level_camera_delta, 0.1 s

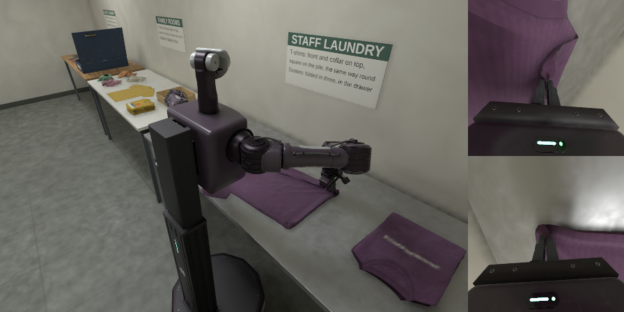R 451 852 1015, 29 93 23, -74 38 -56, 4. L 66 849 1328, 55 75 36, 37 -61 70, 5. Base. Camera 1693, -2 54 84, 100 4 0

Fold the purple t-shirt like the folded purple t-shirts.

R500500499500500500499 L500500500500500500498
